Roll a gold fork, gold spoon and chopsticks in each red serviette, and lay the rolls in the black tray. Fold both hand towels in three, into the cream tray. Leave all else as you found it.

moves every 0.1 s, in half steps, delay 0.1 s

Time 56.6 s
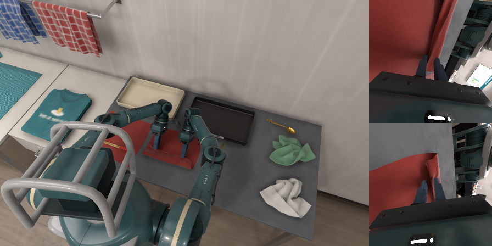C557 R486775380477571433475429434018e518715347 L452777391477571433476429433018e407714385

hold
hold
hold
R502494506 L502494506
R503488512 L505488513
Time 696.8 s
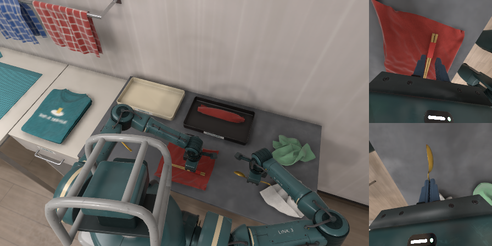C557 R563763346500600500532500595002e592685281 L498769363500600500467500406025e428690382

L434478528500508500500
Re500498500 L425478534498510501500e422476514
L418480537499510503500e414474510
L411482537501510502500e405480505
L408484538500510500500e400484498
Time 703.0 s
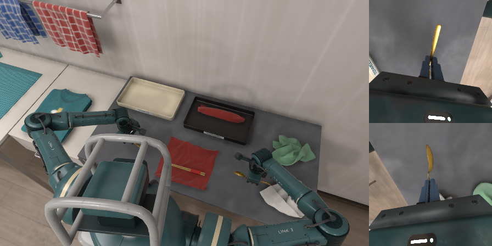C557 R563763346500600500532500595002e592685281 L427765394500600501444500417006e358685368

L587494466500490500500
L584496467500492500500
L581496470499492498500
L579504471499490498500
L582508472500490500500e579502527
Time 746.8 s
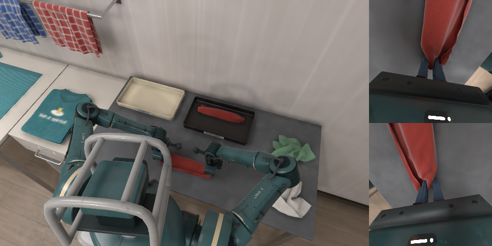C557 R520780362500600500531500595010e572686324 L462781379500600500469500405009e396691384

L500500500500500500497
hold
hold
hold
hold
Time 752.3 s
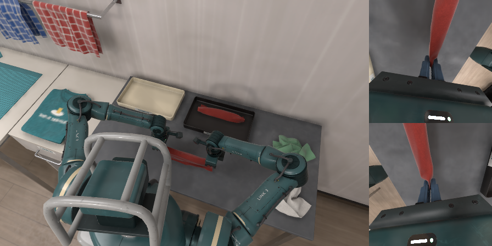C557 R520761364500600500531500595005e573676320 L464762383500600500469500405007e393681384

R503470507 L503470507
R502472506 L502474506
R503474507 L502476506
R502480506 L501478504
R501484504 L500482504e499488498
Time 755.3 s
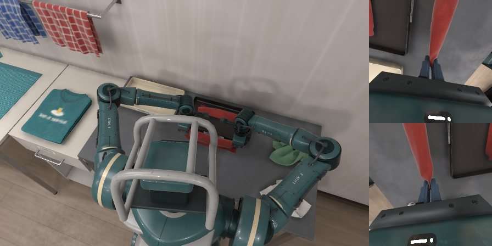C557 R549752384500600501530499595005e599673332 L493753402500600501470501405007e420677394

R515500539 L516500541
R517500543504500499500 L517500543504500499500
R518500545504500499500 L515500544504500499500
R518500545504500499500 L518500545e522500502
R517500543504500499500 L518500545504500499500
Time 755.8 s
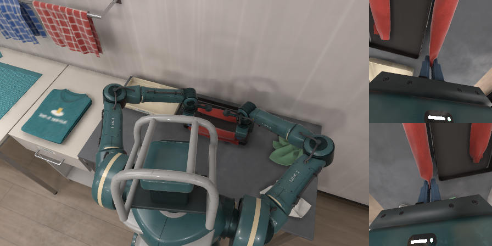C557 R554753395501600503530496595005e597675336 L497754414501600503469504405007e425679395

R517502543504500499500 L517500543
R517502543504500499500 L514502542504500499500
R516502541504500499500 L514502542504502499500
R515500537504500499500 L515502537504502499500
R513500534504500499500 L513502534504500499500
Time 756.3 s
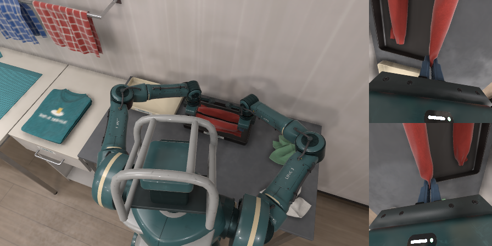C557 R558753407502600506530494595005e593677340 L501754425502600506469506405007e431680396

R512502530504500499500 L512502532506498498500
R511506528504500499500 L509504529
R508508527506500498500 L508508527504500499500
R508512525 L508512525506500498500
R510516524504500499500 L510516524506500498500e514504499
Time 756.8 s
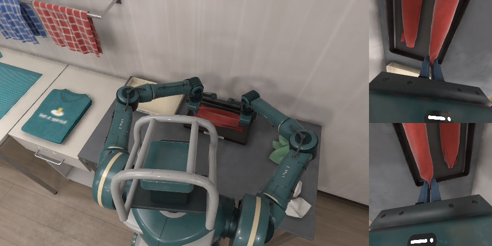C557 R561755415503599510530490595005e589680343 L504756434503599510469510405007e436683396

R510520524506500498500 L510522524504500499500
R509524522506500498500 L508524525504500499500
R508526520506500498500 L508524520506500498500
R505524519 L507522519506500498500
R507522517504500499500 L505522517504500499500
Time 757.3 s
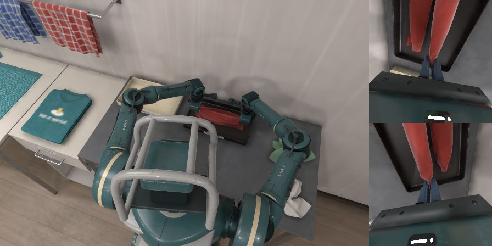C557 R563761421505599514530486594005e586684346 L506762440505599514470515406007e440686396

R507522517504500499500 L504522516504500499500
R506518515504500499500 L506518515
R504512509504500499500 L504514511502500499500
R502506506 L502506506502500499500
R501502502
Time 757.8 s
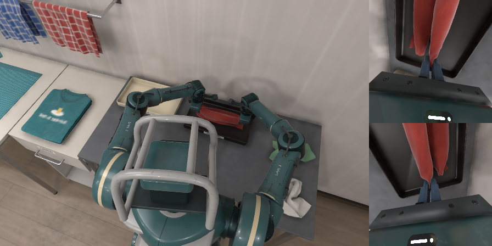C557 R564766425506598516530483594005e583688348 L508767443506599516470517406007e444690396

hold
hold
hold
hold
hold
R500504500504500500500e504494500 L500506500504500499500
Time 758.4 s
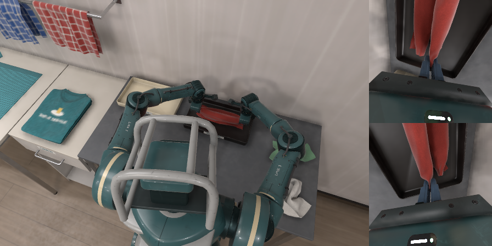C557 R564766425506598516530483594005e583689348 L508767443506598516470517406007e444691396

R501510502508500499500 L501512502507500497500
R501514502509500496500 L501514502509500496500
R501518502509500496500 L500516504509500496500
R501518502509500496500 L499516503509500496500
R501514502507500497500 L500516500507500497500
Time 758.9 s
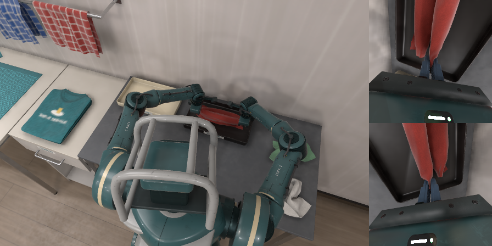C557 R564769425508597523530476592005e584688347 L508770444508597523470524408007e442691396

R500512500506500498500 L500514500506500498500
R499512496504500499500 L499512498504500499500
R498512494504500499500 L498510494504500499500
R497510493 L497510493
R498510490502500499500 L496510491502500499500
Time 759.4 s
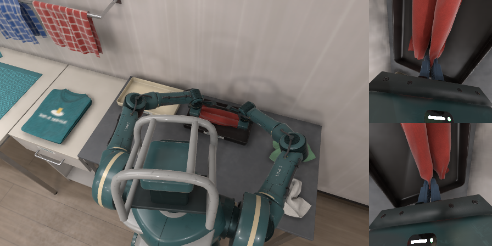C557 R564773425510596528530470591005e586689346 L507774443510595528470530409007e440693396

R497510488 L496510489
R496510489502500499500 L496508489502500499500e496494501
R496508489 L496508489
R495508487 L497508486498500501500
R495508487496500501500 L495510487496500501500
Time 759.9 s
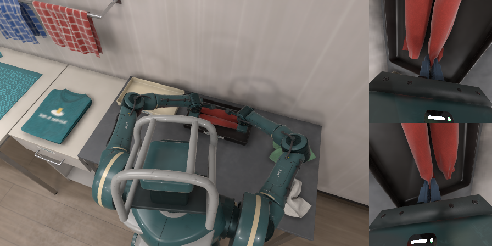C557 R563776422510595529530469590005e587689345 L506776440510595529471531410007e438692396

R494506485494500502500 L494508485494500502500
R493506483493500503500 L493506483493500503500
R493506483493500503500 L495506483491500504500
R494508485491500504500 L496506484491500504500
R497506486493500503500 L495506487493500503500
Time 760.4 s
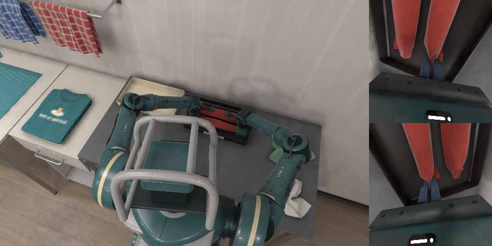C557 R562778418508597523530475592005e587690345 L505779436508597523470524408007e438693396

R496504491494500502500 L496504489494500502500
R498502494
hold
hold
hold
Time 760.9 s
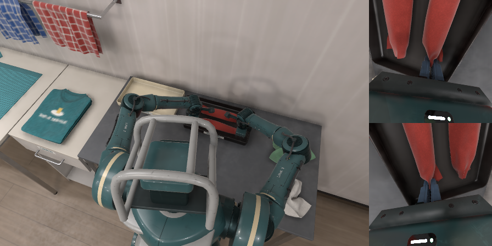C557 R561778416507598520530479593005e588691345 L504779434507598520470521407007e438693396

hold
L500502500
R500502500500500500514 L500502500500500500503
R500502500500500500505 L500502500
hold
hold
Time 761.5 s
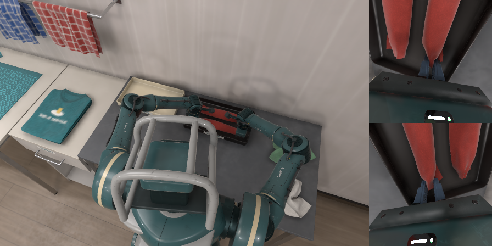C557 R561779416507598520531479593012e588691345 L504780434507598520470521407009e438694396

R500500500500500500497
hold
R500500500500500500504
hold
hold
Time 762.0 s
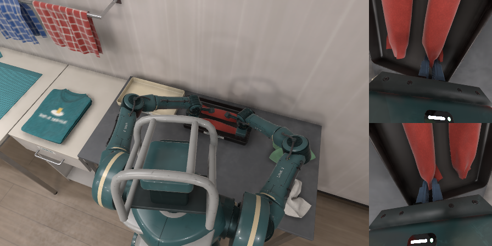C557 R561779416507598520530479593010e588691345 L504780434507598520470521407009e438694396

R500500500500500500497
hold
hold
R500500500500500500504
hold
hold
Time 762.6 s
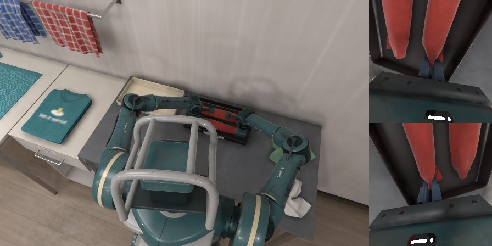C557 R561779416507598520530479593010e588691345 L504780434507598520470521407009e438694396

R500500500500500500497
hold
hold
R500500500500500500504
hold
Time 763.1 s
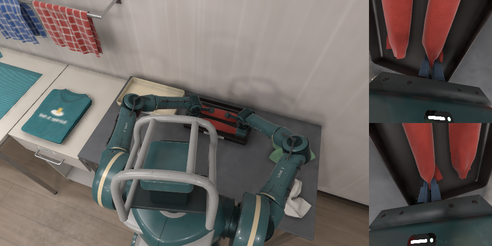C557 R561779416507598520530479593007e588691345 L504780434507598520470521407009e438694396

hold
hold
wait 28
R500500500500500500504 L500500500500500500505
hold
hold
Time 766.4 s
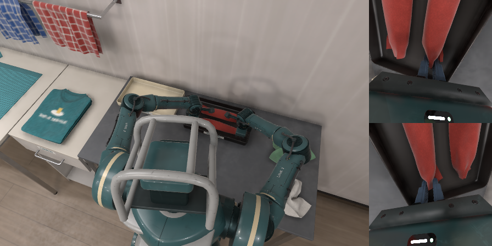C557 R561779416507598520530479593013e588691345 L504780434507598520470521407014e438694396

hold
hold
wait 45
R500500500500500500508 L500502500500500500507
R502500499498500501500 L500502500498500501500
R502500499494500502514 L500500500496500501511
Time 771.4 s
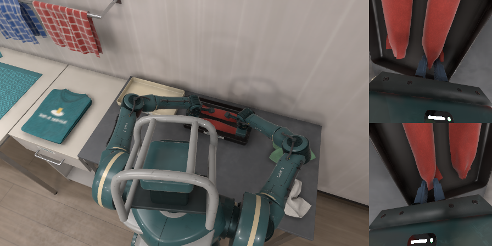C557 R561779416507598520530479593020e588691345 L504780434507598520470521407021e438694396

R502502499493500503500 L498498501494500502500
R502500499493500503504 L496500501493500503505
R502500499494500502500 L496500501493500503500
R504500499496498501500 L496498501
R506494498 L496494501498500501500
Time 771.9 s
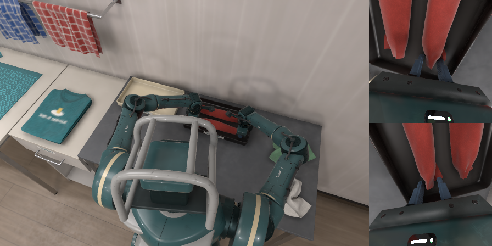C557 R562779415504599514531485594034e587692345 L504780435504599514469515406034e439695396

R506488498 L494488502
R506478498 L494478502
R506472498 L494472502
R506466498 L494466502
R506464498 L493464503e490472502
